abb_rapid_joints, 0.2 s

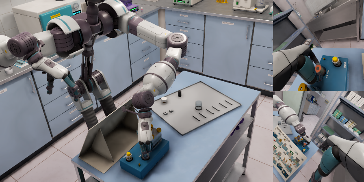R joints 106 106 -65 125 104 -71 1, 447 -499 465, -1 1 -100, 94 35 0, 119, tips 21 -14 152, 30 130 154, 6 130 155. L joints 97 6 -101 85 50 -51 54, 688 -286 104, 1 -1 -100, -75 66 -1, 19, tips 18 -31 153, 23 -84 154, 9 -56 79. Torso joints 513. Base. Camera 1390 -997 1075, -60 60 -53, 74 67 -8
T_ROB_R: MoveAbsJ [106.1,105.9,-65.1,124.9,103.9,-71.2,1.1], vmax, fine, tool0;
T_ROB_R: g_MoveTo 119.0;
T_ROB_R: Set_thumb [21.3,-13.6,151.9];
T_ROB_R: Set_index [29.9,129.6,153.6];
T_ROB_R: Set_middle [5.8,130.3,154.5];
T_ROB_L: MoveAbsJ [97.5,6.2,-100.7,85.5,49.7,-51.0,53.7], vmax, fine, tool0;
T_ROB_L: g_MoveTo 19.0;
T_ROB_L: Set_thumb [17.7,-30.6,152.9];
T_ROB_L: Set_index [22.9,-84.1,154.4];
T_ROB_L: Set_middle [8.8,-55.8,78.6];
Set_torso [512.8];
Set_base [0.0,0.0,0.0];

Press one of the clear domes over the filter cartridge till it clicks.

T_ROB_R: Set_thumb [21.2,-13.5,151.9];
T_ROB_R: Set_index [30.0,129.5,153.6];
T_ROB_R: Set_middle [5.7,130.2,154.5];
T_ROB_L: MoveAbsJ [97.6,6.1,-100.7,85.5,50.1,-51.6,53.8], vmax, fine, tool0;
T_ROB_L: g_MoveTo 5.3;
T_ROB_L: Set_thumb [18.7,-30.5,152.9];
T_ROB_L: Set_index [23.9,-84.1,154.4];
T_ROB_L: Set_middle [8.8,-55.8,78.5];
Set_base [0.0,0.1,0.0];
